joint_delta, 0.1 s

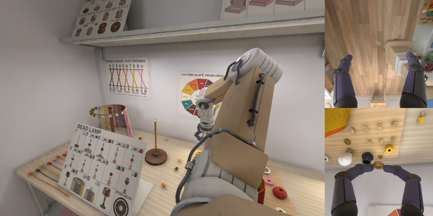R joints 26 136 -73 106 -42 9 92, 51 -742 136, -8 -36 -93, 98 -20 0, 19, tips 0 -19 130, 0 17 130. L joints 141 28 -137 76 -84 44 -147, 434 362 254, 0 0 -100, 0 -100 0, 126, tips 0 75 146, 0 -74 147. Torso joints 438. Base. Head -69 19. Camera 59 -89 550, 34 -88 -33, -93 -36 0

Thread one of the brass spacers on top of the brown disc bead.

R473541575500490556437485t500507496i500490495 L500501500500500500500500 B500500500 E500501
